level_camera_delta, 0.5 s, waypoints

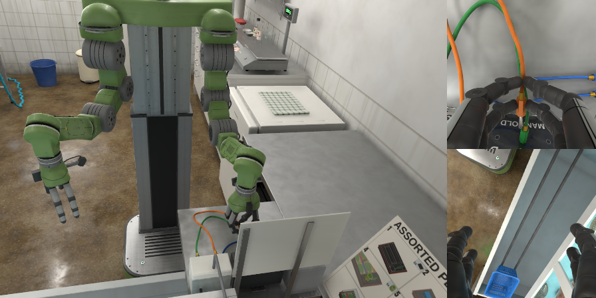R -433 713 725, 0 100 1, 62 0 -79, 126, tips 18 -74 147, 18 74 147, -18 74 147, -18 -74 147. L 118 770 720, 1 100 -1, 95 0 30, 0, tips 18 9 145, 18 -6 145, -18 -11 145, -18 12 146. Base. Camera 1694, 5 55 83, 100 -8 0

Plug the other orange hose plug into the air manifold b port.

R500500500i500500500m500500500r500500500 L473512470499510500500t500468478i500542464m500545465r500454463 B500500500
